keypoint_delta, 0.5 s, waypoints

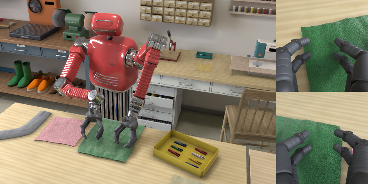R -236 1019 1317, -4 57 -82, -100 0 5, 50, tips 18 -33 147, 18 33 147, -18 33 147, -18 -33 146. L -65 1020 1260, -33 77 -55, -85 0 52, 51, tips 18 33 147, 18 -33 147, -18 -33 147, -18 33 147. Camera 1074, 1 49 87, 100 -2 0

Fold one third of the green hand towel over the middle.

R499500491491499498500499501t500500500i500500500m500500500r500500500 L500500499505501497497501502t500500500i500499500m500500500r500501500
